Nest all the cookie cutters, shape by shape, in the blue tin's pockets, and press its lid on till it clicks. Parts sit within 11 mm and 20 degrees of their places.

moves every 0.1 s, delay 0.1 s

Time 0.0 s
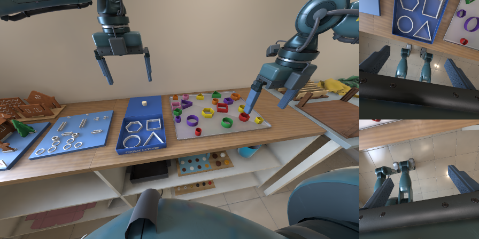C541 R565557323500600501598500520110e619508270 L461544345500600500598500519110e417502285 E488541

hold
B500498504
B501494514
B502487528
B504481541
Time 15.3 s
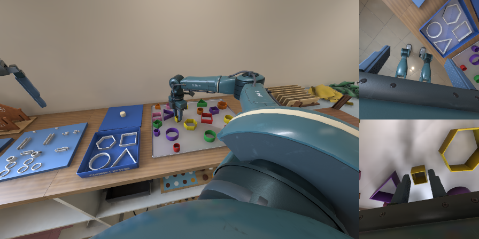C540 R499612389500600501558500418036e560547346 L404544305500600500571500570110e400503231 E454540

R470487490500491500509
R462492487500488500500
R461497487500486500500
R462501487500486500500
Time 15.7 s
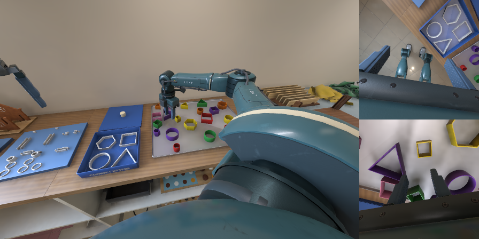C540 R484608384500600501571500430045e550547349 L404544305500600500571500570110e400503231 E454540

R465504488500487500500e470499504
R472505490500490500500
R480504493500493501500
R490503496
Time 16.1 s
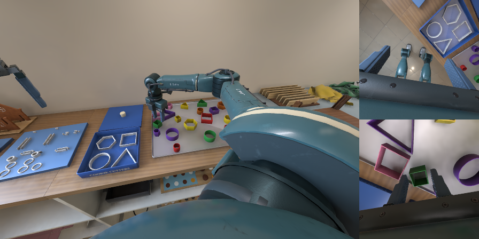C540 R471610380500600500581500442045e540548350 L404544305500600500571500570110e400503231 E454540

hold
hold
hold
R500503498
R500507496499501499500
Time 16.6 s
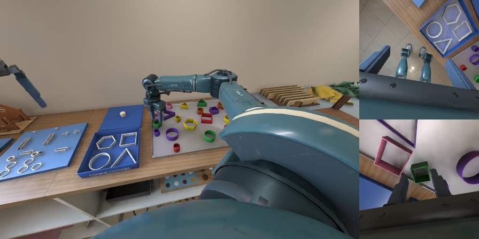C540 R470611379499600501582501442045e539548350 L404544305500600500571500570110e400503231 E454540

R501512497
R500515499500501500489
R500510500
R500504500
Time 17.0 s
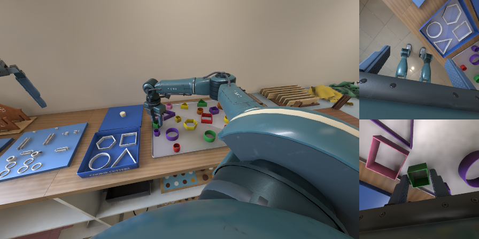C540 R470616378500600500581500441037e539550350 L404544305500600500571500570110e400503231 E454540

R500501500500499500496
hold
R500501500500500500500
hold
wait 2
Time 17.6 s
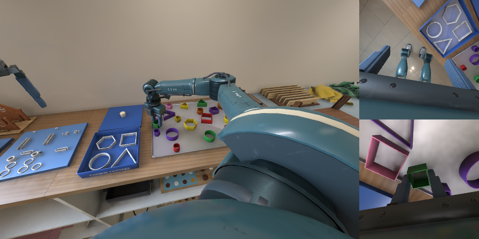C540 R470616378500600500581500442036e539550350 L404544305500600500571500570110e400503231 E454540

R500491500
R502481501500501500500
R511474505500504500500
R523474509500507500500
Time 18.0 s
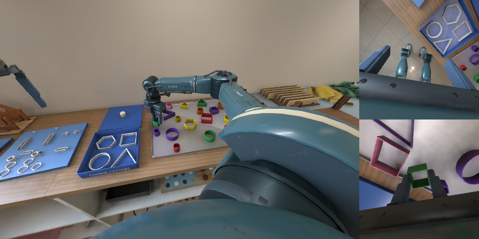C540 R472609379500600500580500439036e541547350 L404544305500600500571500570110e400503231 E454540

R534483513500511500500
R540493516500514500500
R542501516500514500500
R540504516500514500500
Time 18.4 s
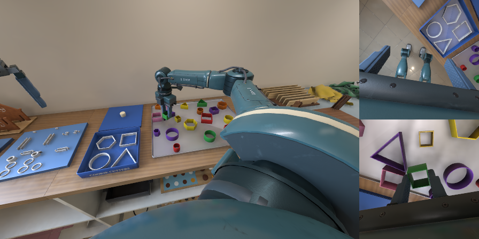C540 R489605385499600500567501426036e554546348 L404544305500600500571500570110e400503231 E454540

R532505513500511499500
R522505509500507499500
R511503505
R503501502500501500500
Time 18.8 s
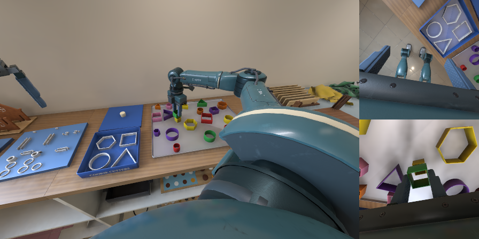C540 R499607389500600500557500418036e560546346 L404544305500600500571500570110e400503231 E454540

R500500500
hold
hold
R500502499
R500506499500501500500
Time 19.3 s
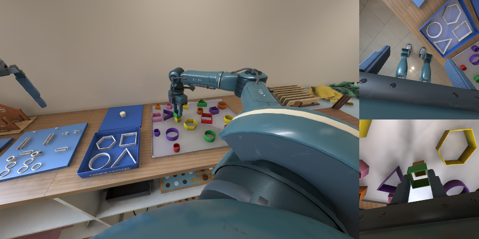C540 R499607389500600500557500418036e561546346 L404544305500600500571500570110e400503231 E454540

R501514499
R501520500
R500520500
R500516500
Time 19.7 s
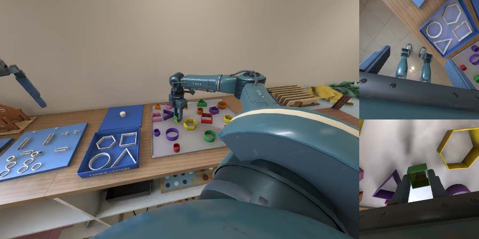C540 R500614389500600500556500417036e560548346 L404544305500600500571500570110e400503231 E454540

R499508500
hold
hold
R500501500500500500510
R500501500500500500509
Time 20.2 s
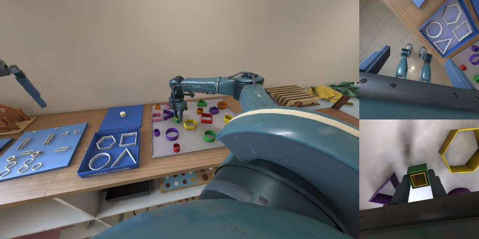C540 R499616389500600500557500417036e560549347 L404544305500600501571500570110e400503231 E454540

hold
hold
R500498500
R501489500
